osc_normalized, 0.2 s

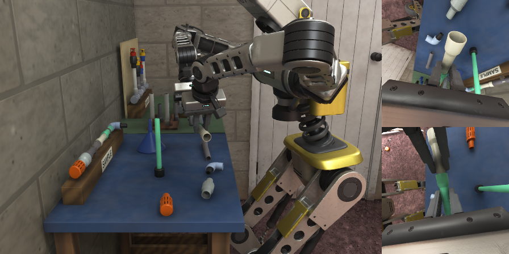R 340 23 171, -4 45 -89, 100 1 -3, 18. L 340 87 171, -2 -49 -87, 100 1 -3, 18. Base. Camera 551 1044 472, -18 -94 -29, -98 19 -2

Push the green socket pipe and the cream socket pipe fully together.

[-0.001, 0.036, 0.008, 0.028, -0.007, -0.001, 1.00, 0.000, -0.028, 0.005, -0.032, -0.002, 0.001, 1.00, 0.000, 0.000, 0.000]
